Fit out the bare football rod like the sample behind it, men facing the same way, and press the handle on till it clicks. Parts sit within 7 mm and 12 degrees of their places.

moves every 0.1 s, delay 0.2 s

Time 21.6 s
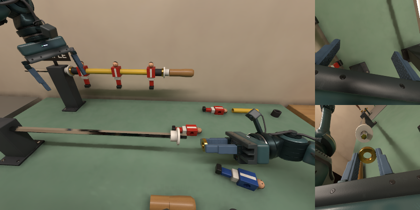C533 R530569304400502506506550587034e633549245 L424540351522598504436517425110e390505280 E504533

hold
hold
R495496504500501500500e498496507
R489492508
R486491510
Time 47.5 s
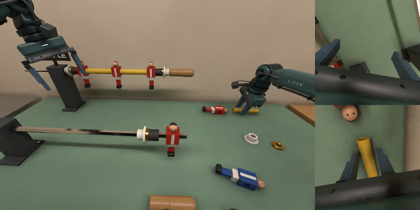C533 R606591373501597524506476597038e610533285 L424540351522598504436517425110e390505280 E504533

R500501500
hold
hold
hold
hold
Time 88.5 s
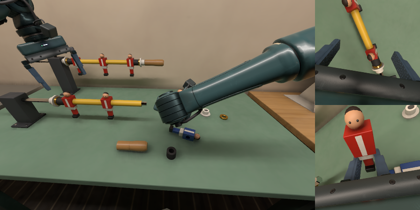C533 R514572349515555582594519471027e569501292 L424540351522598504436517425110e390505280 E504533

R475508503510490489500
R478507505510490489500
R482505505508492491500
R487502504506495494500
R494500503503497497500
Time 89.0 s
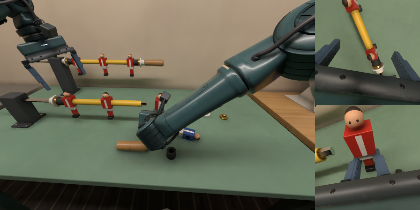C533 R501576351508537593599503490027e553505295 L424540351522598504436517425110e390505279 E504533

R498500501
R500500500
hold
hold
R496500500500500499500
R491500500499500498500
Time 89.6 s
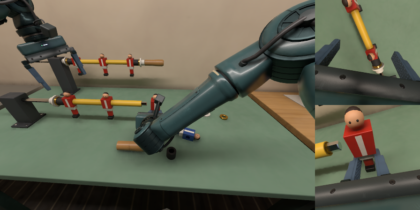C533 R500576352507534594600500493027e551505296 L424540351522598504436517425110e390505280 E504533

R490500500e489499498
R491500500
R492499500
R492499500
R495500500500500499500
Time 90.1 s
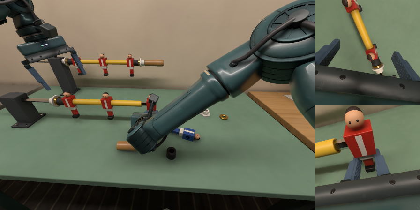C533 R495576352507535593600498493027e547505295 L424540351522598504436517425110e390505280 E504533

hold
R500500500500500500500
R501500500
R500500500
R495500500
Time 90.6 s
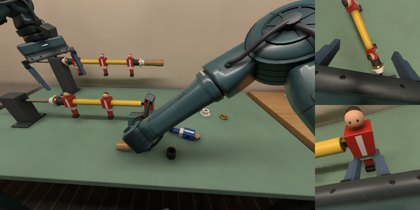C533 R494576352507535593600498493027e546506295 L424540351522598504436517425110e390505280 E504533

R488500501e496509504
R483500501e495514506
R480500502e491513504
R479499501e487510502
R482499501e490511503
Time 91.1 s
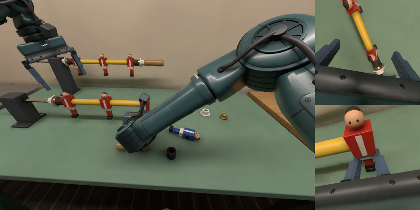C533 R487576352508535593600498493027e543510297 L424540351522598504436517425110e390505280 E504533

R488500501e496511504
R494500501500500500519e501508503
Re501505502
hold
hold
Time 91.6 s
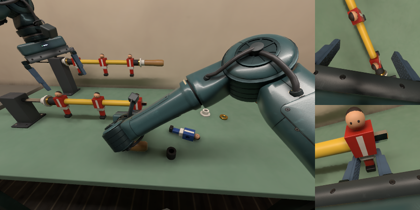C533 R481576353508535593600498493045e540515298 L424540351522598504436517425110e390505279 E504533

hold
hold
R500497491499500500500
R500494482497499500500
R501495480491497499500
R503498482486496498507
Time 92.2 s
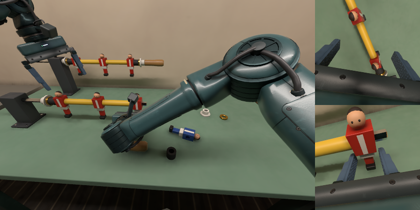C533 R481575349507537593600498493046e541514298 L424540351522598504436517425110e390505279 E504533

R506500483484495498500
R509502484483495498500
R512503486483495498500
R514503487483495498500
R516504486483495497500e527495498
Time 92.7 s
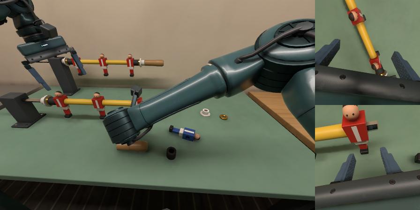C533 R485575340501562578600494503053e553510298 L424540351522598504436517425110e390505280 E504533

R517504486483495497500
R517503485484495498500
R518503485484495498500
R518502484483495498500
R519501483483495498500
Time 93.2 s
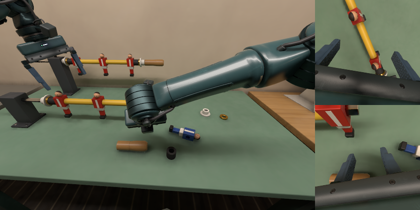C533 R494576332498583556599493515053e568509297 L424540351522598504436517425110e390505280 E504533

R520499481483495498500
R520499480483495497500
R520498480483495497500
R520498479483495498500
R519500479484496498500
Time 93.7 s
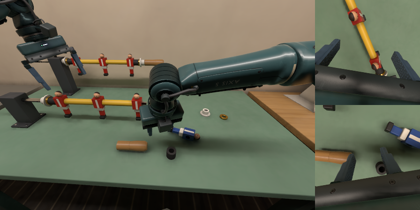C533 R505576321497597526596496526053e580511295 L424540351522598504436517425110e390505280 E504533

R517504481484496497500
R512508487487496497500
R507511492491498498500
R504508496496499499500
hold
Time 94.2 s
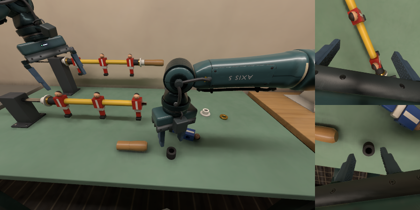C533 R512579313500600501594500533053e586516295 L424540351522598504436517425110e390505280 E504533

R500500500500500500500
hold
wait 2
R500509500
R500517499
R500522498e498506503
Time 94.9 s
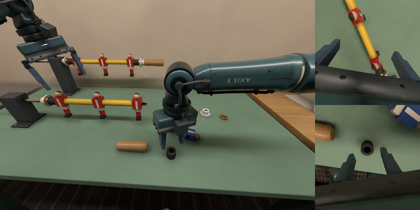C533 R512581313500600500594500534053e586517296 L424540351522598504436517425110e390505280 E504533

R500523498
R499521498
R500517499
R500510499
hold
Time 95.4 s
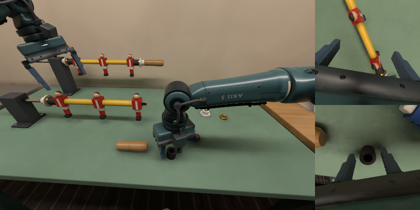C533 R512592311500600500594500534053e585522297 L424540351522598504436517425110e390505279 E504533

hold
R500500501500500500466
hold
hold
hold
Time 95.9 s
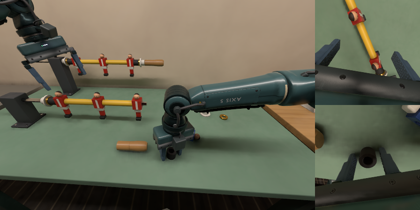C533 R512593312500600500594500534040e585522298 L424540351522598504436517425110e390505280 E504533

hold
hold
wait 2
R500501499e496489498
Re491473494
R499501499e485462490
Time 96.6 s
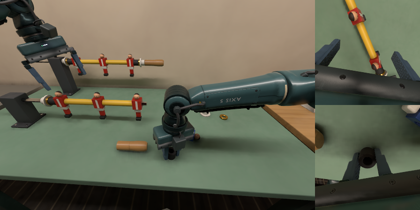C533 R512593311500600500594500534031e585520297 L424540351522598504436517425110e390505280 E504533

R499501499e481458487
Re478461486
Re476465485
R500501499e473467484
Re471471483
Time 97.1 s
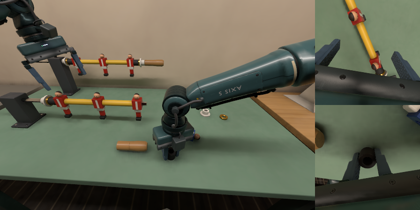C533 R512593311500600500594500534031e574500291 L424540351522598504436517425110e390505280 E504533

R499501499499500500500e470474483
Re469478483
Re470481483
Re479489488
hold
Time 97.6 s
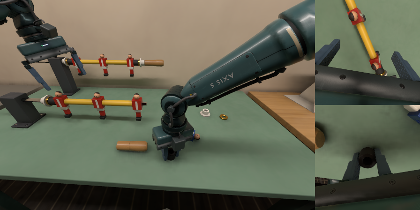C533 R512593312500600500594500533031e559486281 L424540351522598504436517425110e390505280 E504533

hold
R500500499
R499492499500499502500
R498484500499499505500
R497480504499500510500
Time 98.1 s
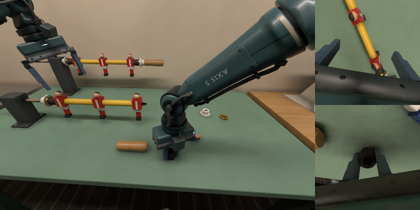C533 R512592311500600500594500533031e558484279 L424540351522598504436517425110e390505280 E504533

R495482508500501515500
R493486510500501518500
R492490512499501518500
R492492514499501518500
R493494515499501518500
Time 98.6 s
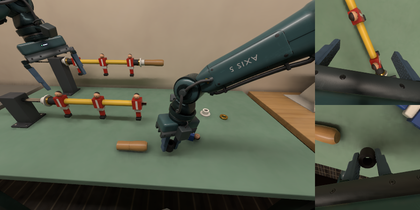C533 R510583315476597500592523533031e576488280 L424540351522598504436517425110e390505280 E504533

R493494514500502518500
R493495514500502518500
R493494515500501518500
R494494515500501518500
R495493514499502518500
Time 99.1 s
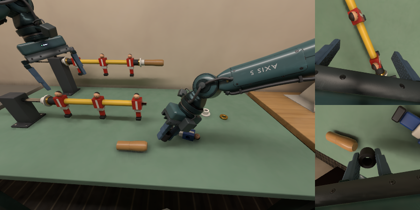C533 R506580323445584500580552530031e593502284 L424540351522598504436517425110e390505280 E504533

R495492515499502518500
R496491515500501518500
R496491515500501518500
R497490514500502518500
R498490514500502518500
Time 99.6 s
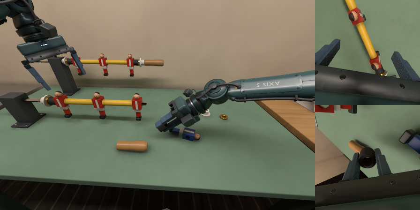C533 R503576331419558501556578528031e605522286 L424540351522598504436517425110e390505280 E504533

R499489515500502518500
R498489515499501518500
R497489514499501518500
R496489513500502518500
R493490513500502517500
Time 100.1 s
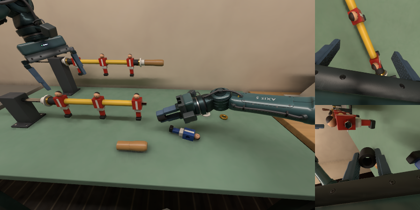C533 R501570339405531503531591526031e609542286 L424540351522598504436517425110e390505280 E504533

R490491511500501516500
R488494507500501513500
R488496504500501510500
R492498502500501506500
hold
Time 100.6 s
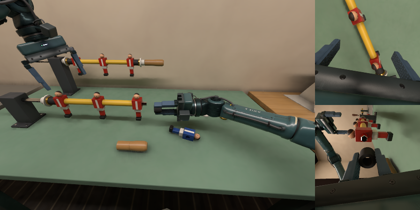C533 R496566344400502506503597526031e605557288 L424540351522598504436517425110e390505280 E504533

hold
hold
R496499507
R493497514
R491497512500501499500
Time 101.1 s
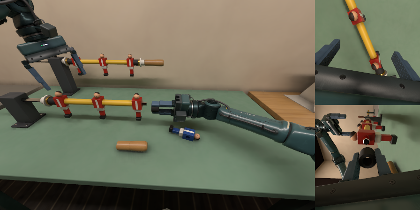C533 R495566345400500507501597526031e603558289 L424540351522598504436517425110e390505280 E504533

R491498507
R492499504
R493500502e495496504
R493501501
R493501500
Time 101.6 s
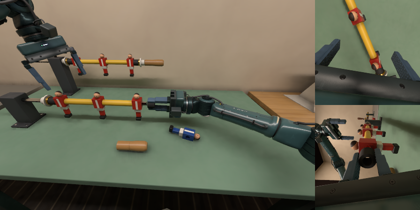C533 R490565350400500508502597526031e599557292 L424540351522598504436517425110e390505279 E504533

hold
hold
hold
R495499501500500501500
R490499501
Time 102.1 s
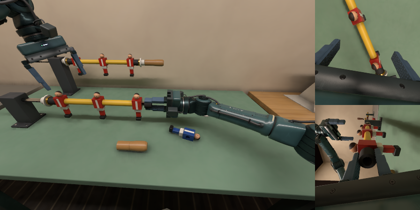C533 R489565350400501508503597526031e598557293 L424540351522598504436517425110e390505280 E504533

R485500501
R483500501
R483500501
R485500501
R490500501
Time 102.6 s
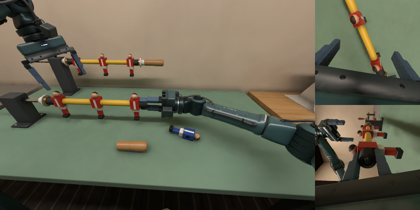C533 R481565350400500507502597526031e592558296 L424540351522598504436517425110e390505280 E504533

R495500500500500501519
hold
hold
hold
R500500500
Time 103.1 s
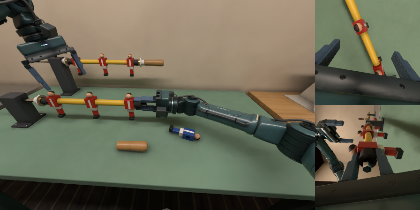C533 R478565350400499508501597526044e590558297 L424540351522598504436517425110e390505280 E504533

hold
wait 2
R512500499500500498500
R524501498500500496507
R535502499500499490500
R539502500500498485500
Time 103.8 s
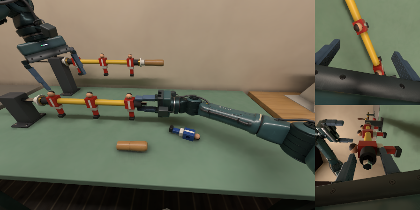C533 R483565350400502508504597526054e594556295 L424540351522598504436517425110e390505280 E504533

R539502501500498483500
R537504502500499482500
R536505504500499481500
R536506504500498481500e505466494
R536507505500498482500e502470495
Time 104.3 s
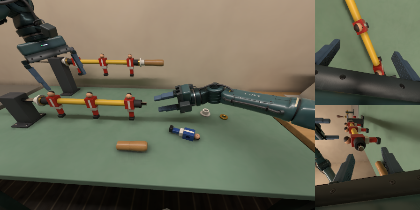C533 R504567351406532505533591526057e604538290 L424540351522598504436517425110e390505280 E504533

R535508506500498482500
R537509507500499482500
R537509507500499482500
R539509506500498481500
R539509507500498481500
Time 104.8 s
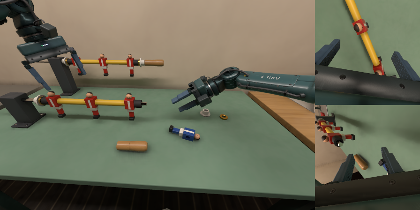C533 R526571354424565502563573527057e605525287 L424540351522598504436517425110e390505280 E504533

R540508507500498482500
R542508507500499482500e494485499
R543507508501499482500
R543506508501498482500
R544506508500498481500
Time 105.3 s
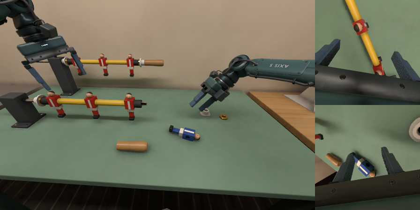C533 R547575358447585501581550529057e602518287 L424540351522598504436517425110e390505280 E504533

R544506507500499482500e496499503
R544506507500499482500e497502503
R542507507500499482500e497504504
R537509506500499482500e496503504
R532513505500499483500e496504504
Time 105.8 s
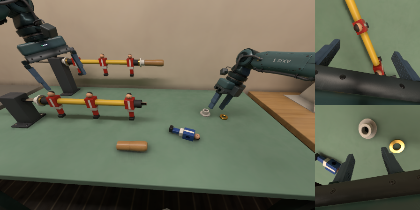C533 R571578361478598500592521532057e600517288 L424540351522598504436517425110e390505279 E504533

R522515503500499486500e498507503
R512515502501499490500
R505509501
R501503500500500498500
hold
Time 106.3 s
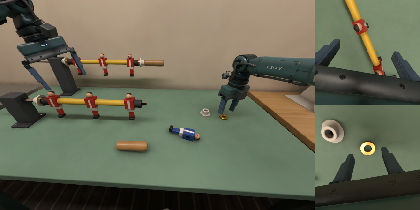C533 R582585363500600500594500534057e599520290 L424540351522598504436517425110e390505280 E504533

hold
hold
hold
R499509500
R499518500500500501500
R500521499
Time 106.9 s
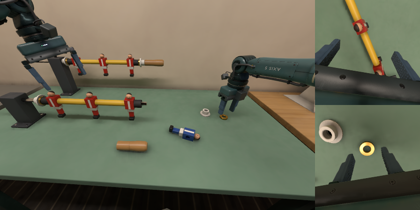C533 R581586363501600500594499534057e599520290 L424540351522598504436517425110e390505280 E504533

R500517499
R500510499
hold
hold
R500501500500500500466
